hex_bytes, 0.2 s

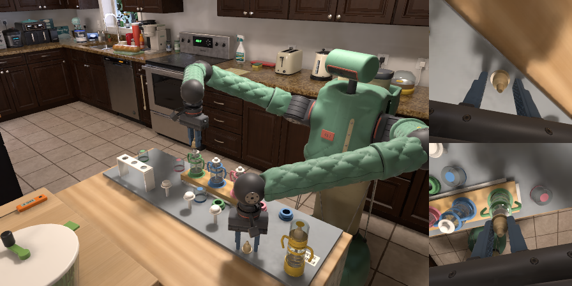R -85 538 1074, 0 100 0, -77 0 64, 22. L 89 692 684, 0 100 0, -99 0 17, 42. Base. Camera 721, -1 45 89, 100 1 0

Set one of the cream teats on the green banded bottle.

7FB804880800800800D738008008008008008009E5800800800
